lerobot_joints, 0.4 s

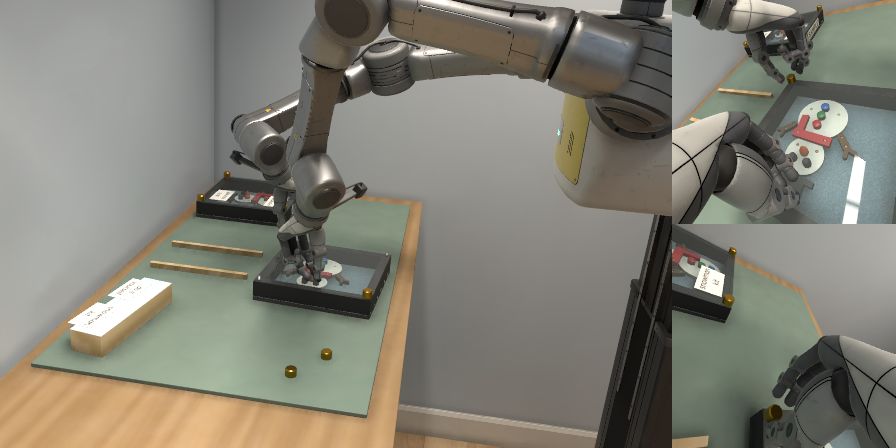R joints 74 35 -92 57 -98 100 -19, 628 -247 79, 0 1 -100, -54 -84 -1, 25, tips 15 30 134, 26 71 135, 6 71 135, -11 44 71. L joints 106 14 -135 88 -135 3 -74, 544 -49 71, -24 -4 -97, -71 69 15, 5, tips 17 -40 135, 26 -61 135, 7 -61 136, -11 -43 71. Torso joints 809. Base. Camera 353 1172 635, 12 -93 -35, -99 -15 6
{"right_j1.pos": 73.5, "right_j2.pos": 34.9, "right_j3.pos": -91.6, "right_j4.pos": 57.2, "right_j5.pos": -98.0, "right_j6.pos": 99.6, "right_j7.pos": -19.2, "right_grip.pos": 24, "right_thumb_x.pos": 15.2, "right_thumb_y.pos": 30.3, "right_thumb_z.pos": 133.9, "right_index_x.pos": 25.8, "right_index_y.pos": 71.5, "right_index_z.pos": 135.1, "right_middle_x.pos": 6.4, "right_middle_y.pos": 71.4, "right_middle_z.pos": 135.0, "right_ring_x.pos": -10.7, "right_ring_y.pos": 43.5, "right_ring_z.pos": 71.1, "left_j1.pos": 106.0, "left_j2.pos": 13.6, "left_j3.pos": -134.9, "left_j4.pos": 87.5, "left_j5.pos": -134.8, "left_j6.pos": 2.9, "left_j7.pos": -74.4, "left_grip.pos": 5, "left_thumb_x.pos": 16.7, "left_thumb_y.pos": -39.8, "left_thumb_z.pos": 134.7, "left_index_x.pos": 25.7, "left_index_y.pos": -61.1, "left_index_z.pos": 134.9, "left_middle_x.pos": 7.1, "left_middle_y.pos": -61.2, "left_middle_z.pos": 135.7, "left_ring_x.pos": -10.5, "left_ring_y.pos": -43.3, "left_ring_z.pos": 71.4, "t1.pos": 809.2, "forward.pos": 0.0, "left.pos": 0.0, "turn_left.pos": 0.0}

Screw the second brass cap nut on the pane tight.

{"right_j1.pos": 78.9, "right_j2.pos": 42.8, "right_j3.pos": -100.7, "right_j4.pos": 83.3, "right_j5.pos": -117.9, "right_j6.pos": 83.4, "right_j7.pos": -43.9, "right_grip.pos": 24, "right_thumb_x.pos": 15.2, "right_thumb_y.pos": 29.9, "right_thumb_z.pos": 133.9, "right_index_x.pos": 25.5, "right_index_y.pos": 71.6, "right_index_z.pos": 134.9, "right_middle_x.pos": 6.4, "right_middle_y.pos": 71.5, "right_middle_z.pos": 135.0, "right_ring_x.pos": -11.3, "right_ring_y.pos": 43.4, "right_ring_z.pos": 70.8, "left_j1.pos": 105.3, "left_j2.pos": 13.2, "left_j3.pos": -135.1, "left_j4.pos": 86.8, "left_j5.pos": -134.9, "left_j6.pos": 2.4, "left_j7.pos": -74.3, "left_grip.pos": 15, "left_thumb_x.pos": 16.6, "left_thumb_y.pos": -39.9, "left_thumb_z.pos": 134.7, "left_index_x.pos": 26.0, "left_index_y.pos": -62.1, "left_index_z.pos": 135.3, "left_middle_x.pos": 8.7, "left_middle_y.pos": -80.5, "left_middle_z.pos": 143.0, "left_ring_x.pos": -10.6, "left_ring_y.pos": -43.3, "left_ring_z.pos": 71.5, "t1.pos": 808.6, "forward.pos": 0.0, "left.pos": -0.1, "turn_left.pos": 0.0}
